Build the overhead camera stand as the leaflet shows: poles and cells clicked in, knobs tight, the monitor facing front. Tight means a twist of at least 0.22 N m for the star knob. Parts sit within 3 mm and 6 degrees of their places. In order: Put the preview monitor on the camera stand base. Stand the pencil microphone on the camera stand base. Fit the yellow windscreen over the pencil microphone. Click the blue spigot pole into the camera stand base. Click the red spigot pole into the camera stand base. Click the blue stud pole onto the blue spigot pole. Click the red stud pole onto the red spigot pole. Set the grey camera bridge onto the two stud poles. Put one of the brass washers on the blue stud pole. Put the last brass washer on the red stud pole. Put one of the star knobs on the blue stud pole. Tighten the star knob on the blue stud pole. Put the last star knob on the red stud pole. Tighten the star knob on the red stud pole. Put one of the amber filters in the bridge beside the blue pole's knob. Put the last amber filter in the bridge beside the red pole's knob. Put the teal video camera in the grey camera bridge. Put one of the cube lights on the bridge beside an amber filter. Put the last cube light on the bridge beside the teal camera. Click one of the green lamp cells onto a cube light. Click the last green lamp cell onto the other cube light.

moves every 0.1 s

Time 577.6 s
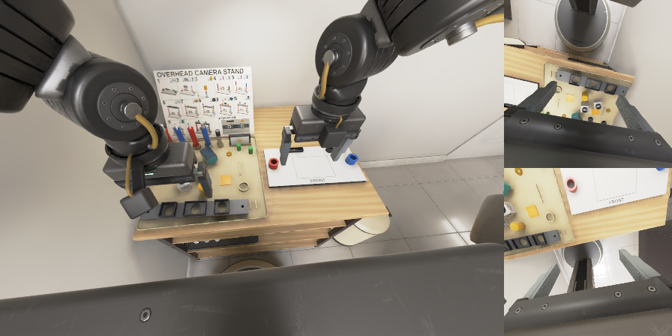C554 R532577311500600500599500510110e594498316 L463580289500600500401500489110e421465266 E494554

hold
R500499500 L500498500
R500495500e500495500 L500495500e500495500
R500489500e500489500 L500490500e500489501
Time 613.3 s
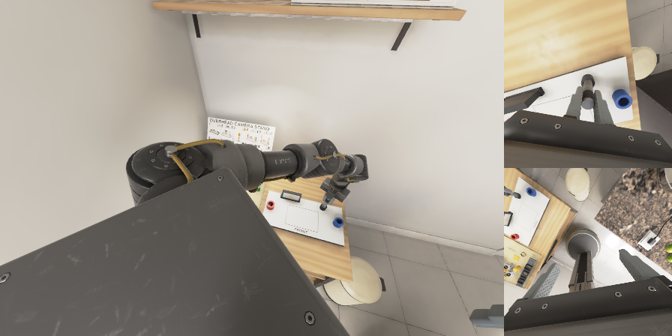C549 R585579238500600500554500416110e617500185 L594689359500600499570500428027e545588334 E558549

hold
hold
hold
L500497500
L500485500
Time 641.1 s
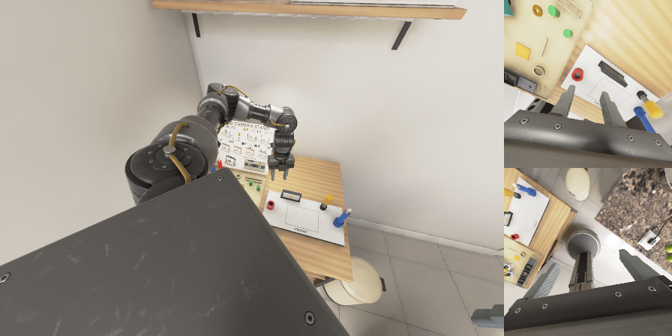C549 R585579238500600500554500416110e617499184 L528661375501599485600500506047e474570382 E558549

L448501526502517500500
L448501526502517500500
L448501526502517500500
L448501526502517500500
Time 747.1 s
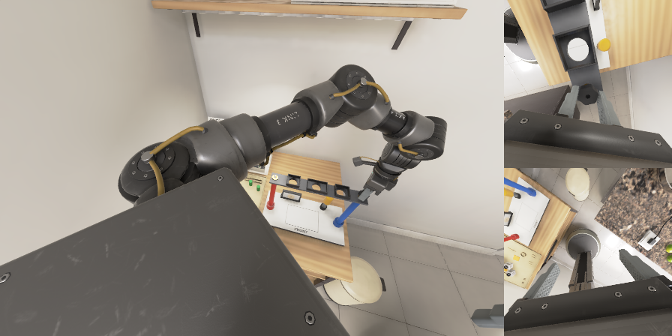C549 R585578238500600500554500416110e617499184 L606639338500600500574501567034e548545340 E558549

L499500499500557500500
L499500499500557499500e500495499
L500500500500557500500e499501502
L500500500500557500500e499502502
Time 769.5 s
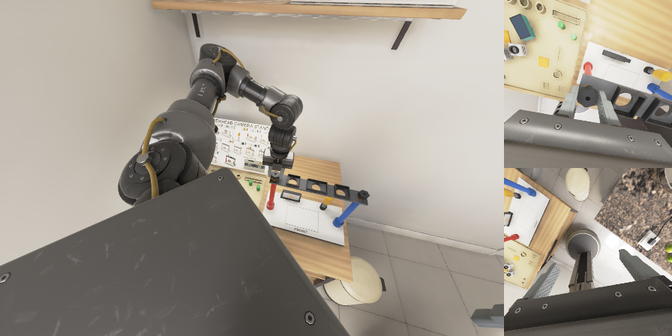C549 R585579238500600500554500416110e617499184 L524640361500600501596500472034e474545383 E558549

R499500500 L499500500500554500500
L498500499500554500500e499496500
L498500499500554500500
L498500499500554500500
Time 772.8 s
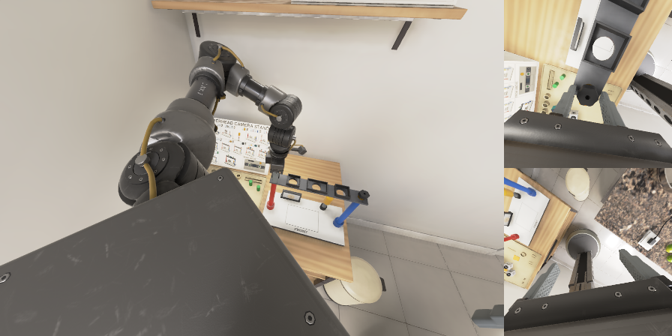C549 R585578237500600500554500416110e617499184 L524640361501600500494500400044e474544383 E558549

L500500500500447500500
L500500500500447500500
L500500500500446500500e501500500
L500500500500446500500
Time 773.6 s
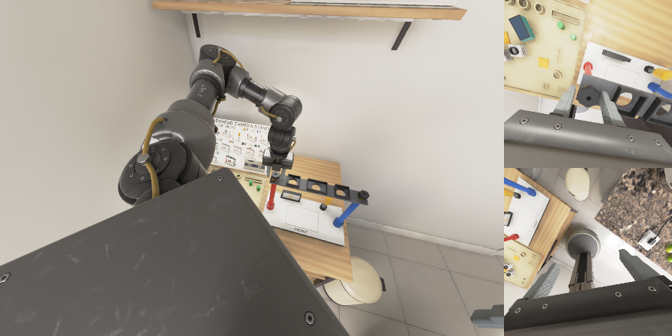C549 R585579237500600500554500416110e617499184 L524641361500600501599500489044e474546383 E558549

L500499499500446500500
L500500499500446500500e501501500
L500500500500446500500
L500500500500447500500
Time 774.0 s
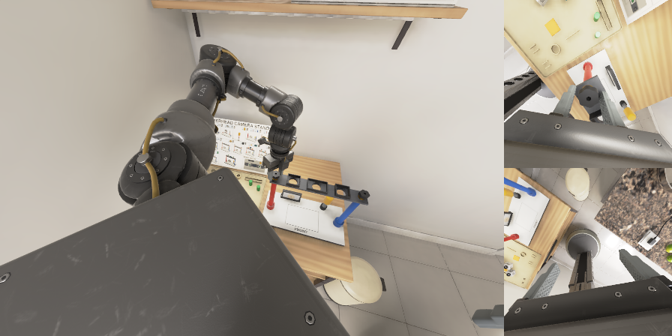C549 R585578237500600500554500416110e617499184 L524640361500600501579500561044e474546383 E558549

L500499500500458500500
L499500500500478500500
hold
hold
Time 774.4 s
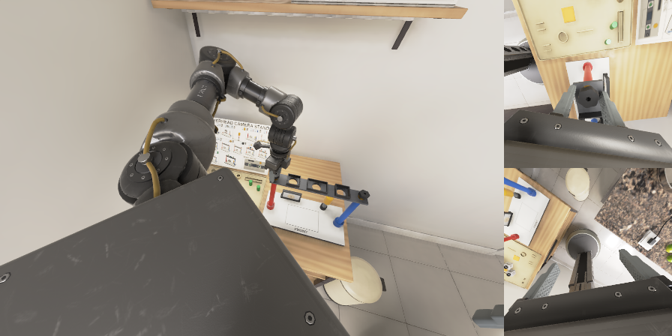C549 R585578237500600500554500416110e617499184 L524640361500600501558499581044e474546383 E558549

L500500499500500500460
L500500500500500500460
R500500500 L500500500500501500460
L500500499499501501490e502497500
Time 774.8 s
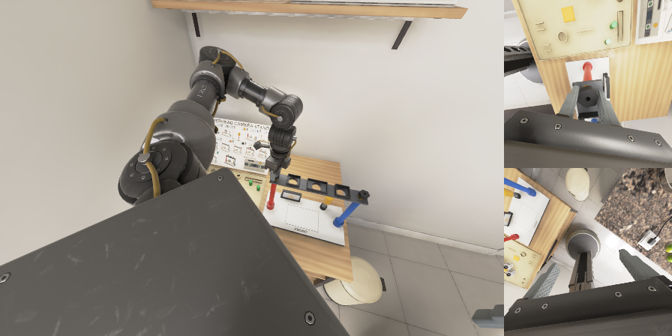C549 R585578237500600500554500416110e617499184 L524640361500600501559499581033e473546383 E558549

L500500499500511500490e504496499
L500500499500531500490
L500500499500547501500
L499500499500553501500
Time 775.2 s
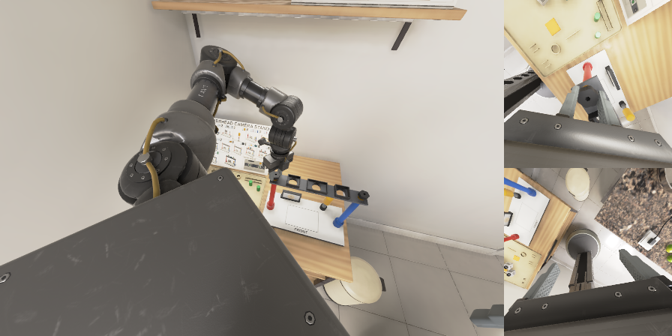C549 R585579237500600500554500416110e617500184 L524641361500600501589500546033e474546383 E558549

L499500499500554500500e501497499
L499500499500554500500
L499500499500554501500
L499500499500554501500
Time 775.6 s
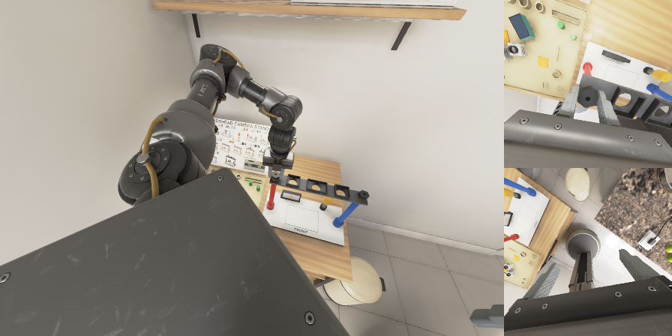C549 R585579237500600500554500416110e617500184 L524641361500600501596500472033e474545383 E558549

L499500499500554500500
L498500499500554500500e500498499
L498500499500554500500
L498500499500554500500
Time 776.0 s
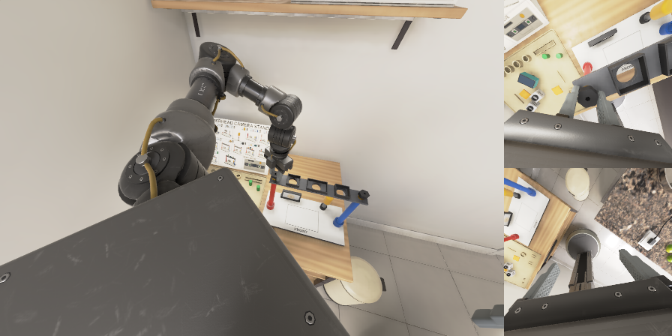C549 R585578237500600500554500416110e617499184 L524640361501600500550500414033e473544383 E558549

L498500500500554500500e502497499
L498500500500554500500
R499500500 L498500500500554500500
L498500500500554500500
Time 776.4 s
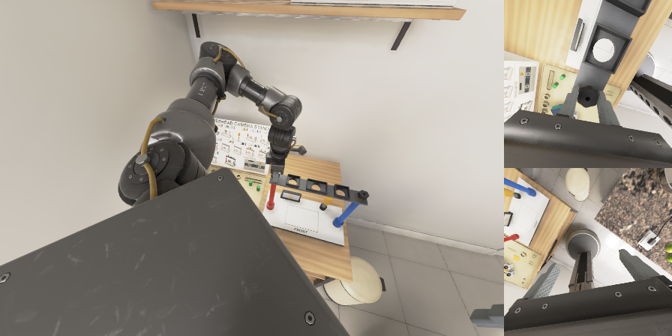C549 R585579238500600500554500416110e617500185 L524641361501600500476500403033e474544383 E558549

L498500500500554500500e499497500
L498500500500554500500
L498500500500554500500
L498500500500554500500
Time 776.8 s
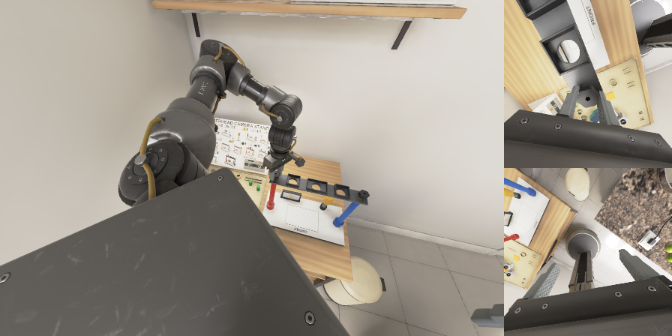C549 R585578238500600500554500416110e617499185 L524640361500600499416500446033e474543383 E558549

L498500501500554500500e500496500
L498500501500553500500
L499500500500542500500
L499500500500522500500
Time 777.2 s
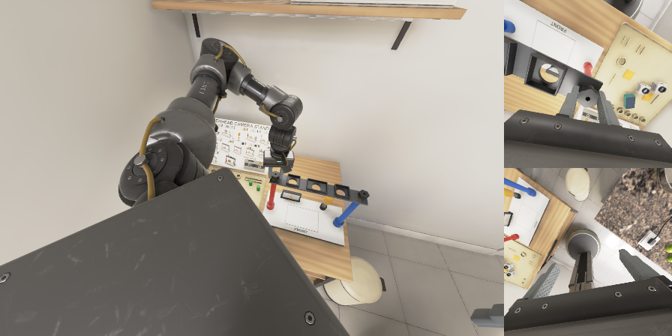C549 R585579238500600500554500416110e617499185 L524641361500600499400500508033e475542382 E558549

L499500500500507500500
hold
hold
L499500500500500500511
hold
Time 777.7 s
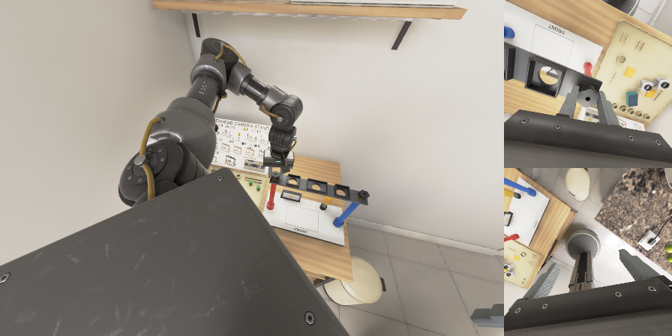C549 R585579238500600500554500416110e617499185 L524641361500600499401500510033e475542382 E558549

hold
hold
L500500500500489500500
L501500500500468500500
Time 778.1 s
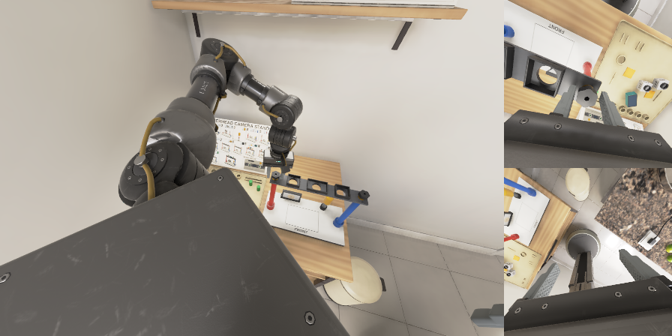C549 R585579238500600500554500416110e617499184 L524641361500600499400500505044e475543382 E558549

L501500500500453500500e497500501
L500499500500447500500
L500499500500447500500
L500500500500447500500e500500500
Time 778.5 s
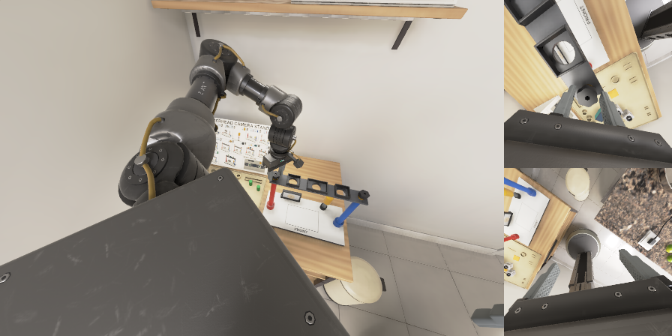C549 R585578238500600500554500416110e617499184 L524640361500600499421500439044e474543382 E558549

L500500500500446500500
L500500500501447500500
L500500500501446500500
L500500500500447500500
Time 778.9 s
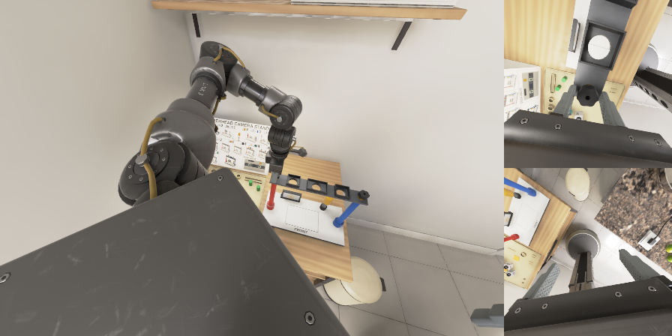C549 R585579238500600500554500416110e617499185 L524641361500600500484500401044e474544383 E558549

L500500500500446499500e499500500
L499500500500447500500
L500500499500447500500
R500500499 L500500499500447500500
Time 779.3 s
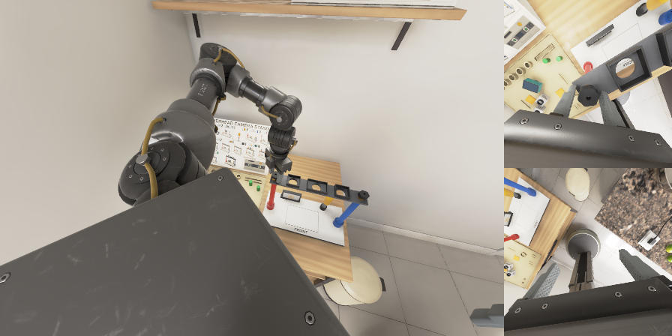C549 R585579238500600500554500416110e617500185 L524641361501600500557500418044e474545383 E558549

L500500500500447500500e500501500
L500500500500446500500
L500499500500446500500
L499499500500446500500e500500500
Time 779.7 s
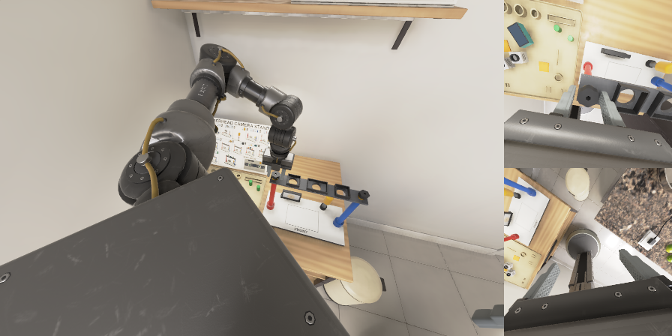C549 R585578237500600500554500416110e617499184 L524640361500600501598500480044e474545383 E558549

L500500500500447500500
L500500500500447500500
L500500499500447500500
L500500500500446500500e501500500
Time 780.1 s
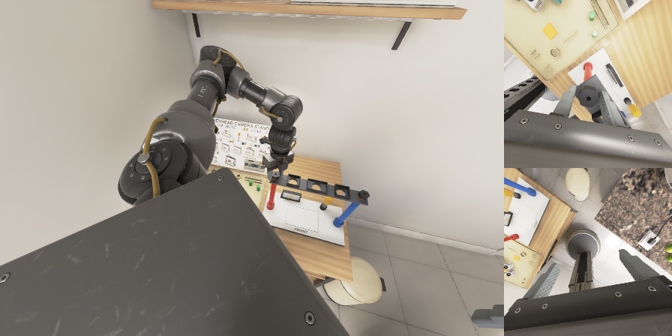C549 R585579237500600500554500416110e617499184 L524640361500600501585500553044e474546383 E558549

L500500500500458500500
L500500500500478500500
hold
hold
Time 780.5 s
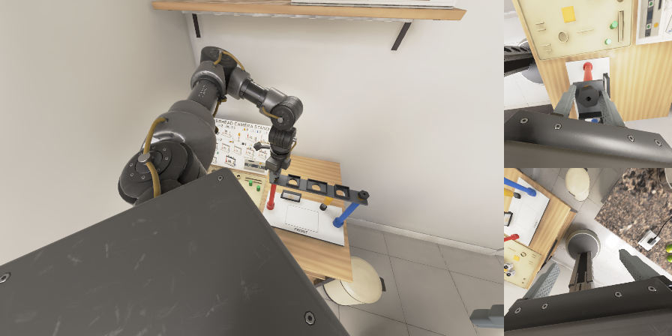C549 R585579237500600500554500416110e617500185 L524641361500600501559500581044e474547383 E558549

L500500500500500500460
L500500500500500500460
L500500500500500500460
L499500499500500500490
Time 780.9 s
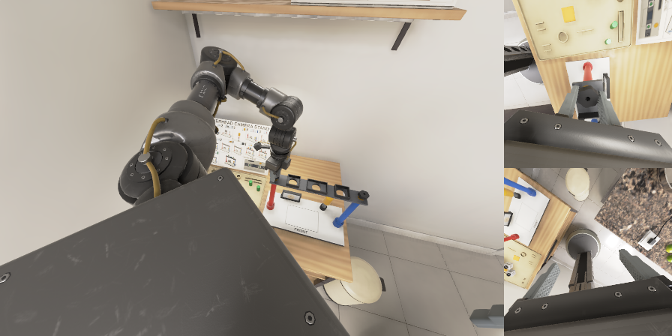C549 R585579237500600500554500416110e617500185 L524641361500600501558500581034e474547383 E558549

L499500499500512500490
L500500500500532500490
L500500500500547500500
L499500499500553500500e501497499
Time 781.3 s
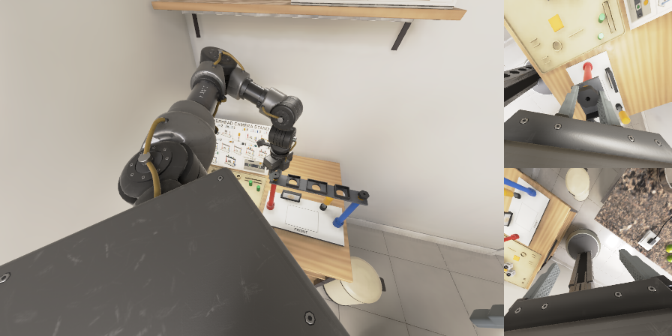C549 R585579237500600500554500416110e617500185 L524641361500600501584500554034e474547383 E558549

L499500499500554500500
L499500499500554500500
L499500500500553500500
R499500500 L499500500500553500500e500495500
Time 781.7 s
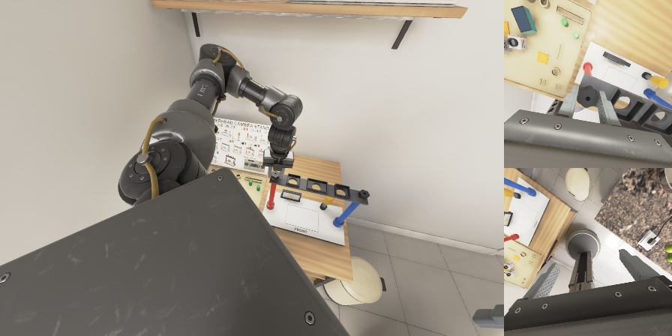C549 R585578237500600500554500416110e617499184 L524640361500600501598500481034e473545383 E558549

R499500500 L499500499500554500500
L498500499500554500500
L498500500500554500500
L498500500500554500500
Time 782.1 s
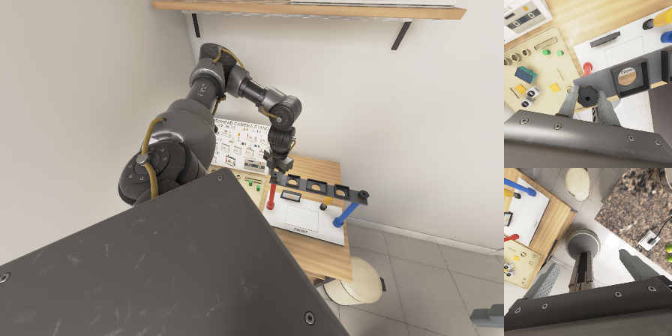C549 R585579238500600500554500416110e617499185 L524641361501600500558500418034e473545383 E558549

L498500499500554500500e502497499
L498500499500553500500
L498500500500553500500
L498500500500554500500
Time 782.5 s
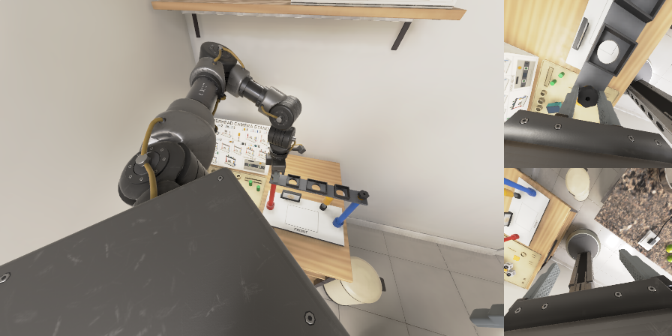C549 R585579238500600500554500416110e617500185 L524641361501600500486500401034e474544383 E558549

L498500500500554500500e501498499
L498500500500553500500
L498500500500553500500
L498500500500554500500
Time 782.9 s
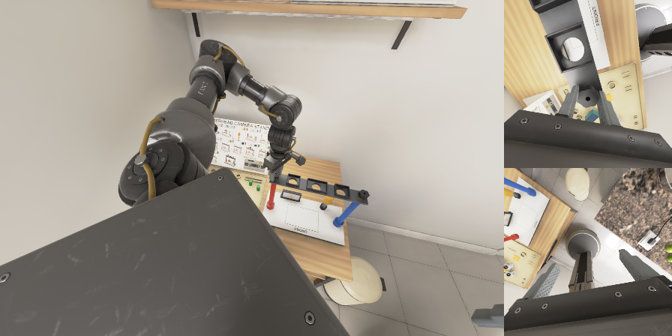C549 R585578238500600500554500416110e617499185 L524641361501600499421500439034e474543383 E558549

L498500500500554500500e503496499
L499500500500554500500
L499500500500542500500
L499500500500522500500
